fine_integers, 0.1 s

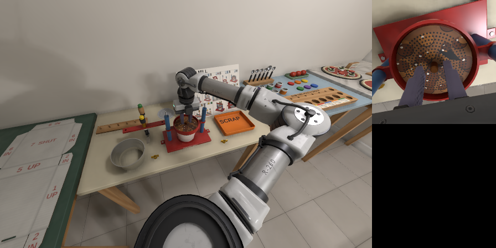R 702 26 130, 0 1 -100, 35 -94 -1, 29. Camera 251 4 567, 70 4 -71, 5 -100 0
70180,2589,13038,-30855,-5598,-6,2868

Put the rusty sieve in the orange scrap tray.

70179,2577,12110,-30857,-5593,-17,2868
